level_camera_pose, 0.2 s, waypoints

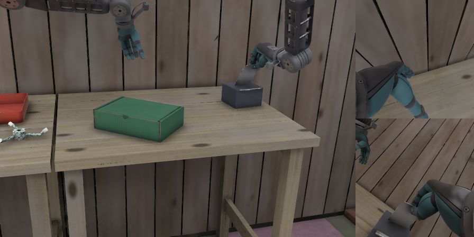R 285 290 1402, -28 70 65, -28 -71 65, 0, tips 15 41 123, 21 52 125, 4 54 124, -12 49 121. L -142 278 1459, 37 93 -2, 34 -16 -93, 96, tips 15 12 123, 21 -106 124, 4 -106 125, -12 -107 122. Base. Camera 458, 1 34 94, 100 -3 0
R571573600472570565472429565000t500500500i500500500m500500500r500500500 L465570615537593498534484407096t500500500i500500500m500500500r500500500 B500500500

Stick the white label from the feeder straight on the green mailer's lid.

R566566599471570566474429565000t502513495i499489496m501496498r499500500 Lm500501501r500501500
